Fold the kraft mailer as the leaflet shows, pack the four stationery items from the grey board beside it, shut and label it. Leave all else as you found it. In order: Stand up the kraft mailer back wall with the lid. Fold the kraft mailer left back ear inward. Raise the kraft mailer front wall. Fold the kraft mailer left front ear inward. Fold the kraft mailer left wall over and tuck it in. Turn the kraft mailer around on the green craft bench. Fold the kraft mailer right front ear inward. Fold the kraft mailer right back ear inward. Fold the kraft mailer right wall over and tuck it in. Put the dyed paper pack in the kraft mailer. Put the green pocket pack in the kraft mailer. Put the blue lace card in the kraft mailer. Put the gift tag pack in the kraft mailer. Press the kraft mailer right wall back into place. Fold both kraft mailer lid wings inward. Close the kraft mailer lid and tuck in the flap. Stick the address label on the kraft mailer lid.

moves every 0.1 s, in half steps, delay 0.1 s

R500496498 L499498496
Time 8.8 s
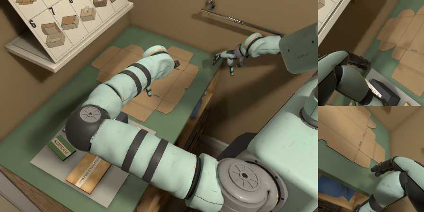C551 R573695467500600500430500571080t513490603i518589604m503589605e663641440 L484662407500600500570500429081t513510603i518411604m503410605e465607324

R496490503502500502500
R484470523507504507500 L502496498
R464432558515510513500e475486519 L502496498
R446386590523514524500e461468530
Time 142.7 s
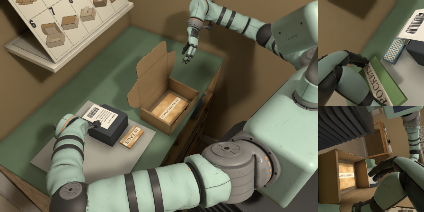C551 R528674462459589482505482402057t513505604i518574605m503574605e608648464 L427693371498600501574502433081t513514601i518406602m504406604e464620289

L601490466500496498500
L603492466500496498500
L602490468498496498500t500488503i499512504m500509501
L599490477498496498500
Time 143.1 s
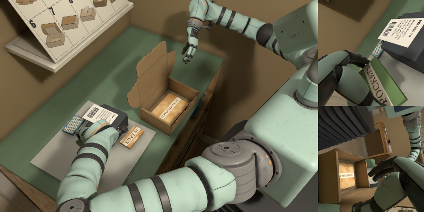C551 R528674462459589482505482402057t513505604i518574605m503574605e607647464 L446691365498600502576502435081t513514601i518406602m504406604e467615280

L590494515500496498500
L582496556500496498500
L577498575500496500500e464542599
L576498577500496500500
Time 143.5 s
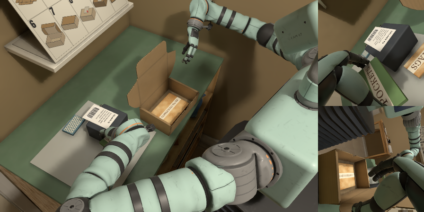C551 R528674462459589482505482402057t513505604i518574605m503574605e607647464 L466689365499600502578502437081t513515601i518407602m504407604e465619285

L575496575498496500500
L575494573500496500500
L577496573
L575496575500496500500e514524628
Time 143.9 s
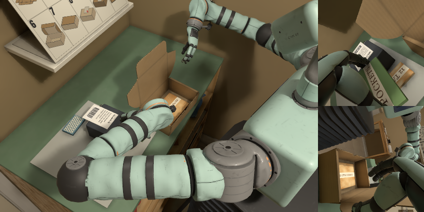C551 R528674462459589482504482402057t513505604i518574605m503574605e607648464 L482690381499600501580501440081t513515601i518407602m504407604e461628310

L572498576e524514624
L568500579500498500500
L561500584t500486503m500507501
L555502587
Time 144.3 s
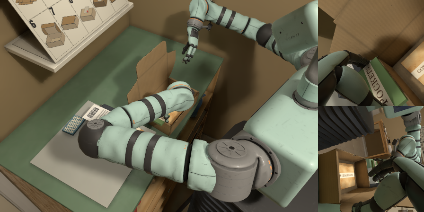C551 R528674462459589482505482402057t513505604i518574605m503574605e607648464 L500690401499600500582501442081t513515601i518407602m504407604e466632337

L551512584
L546524579
L534544559
L521562535
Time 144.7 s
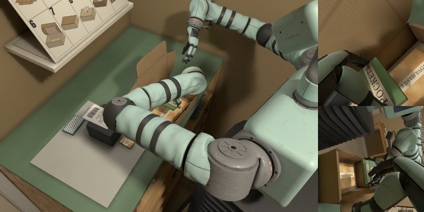C551 R528674462459589482505482402057t513505604i518574605m503574605e608648464 L511693420499600500582501442081t514514601i518406602m503406604e477636356

L509568515
L500564502
L500550498t498487503m501509502
L499536496
